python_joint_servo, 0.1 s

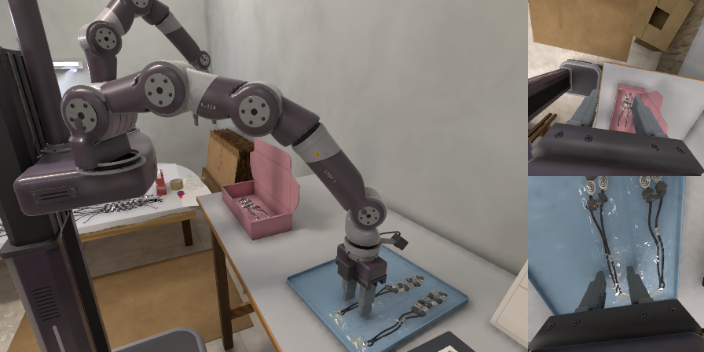R joints 32 75 16 50 0 40 145, 494 -460 25, 0 1 -100, 4 -100 -1, 38. L joints 22 0 33 103 0 44 -112, 367 312 313, -1 0 -100, 100 0 -1, 58. Torso joints 771. Base. Camera 123 -860 503, 36 87 -34, 92 -39 -3
right.servo_j([0.561, 1.317, 0.273, 0.865, 0.008, 0.690, 2.529])
right.gripper.move(0.038)
left.servo_j([0.386, 0.008, 0.573, 1.791, 0.000, 0.776, -1.957])
left.gripper.move(0.058)
torso.move(0.771)
base.move(0.000, 0.000, 0.000)

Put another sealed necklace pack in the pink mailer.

right.servo_j([0.562, 1.338, 0.269, 0.849, 0.009, 0.683, 2.528])
left.servo_j([0.384, 0.009, 0.573, 1.790, -0.001, 0.776, -1.954])
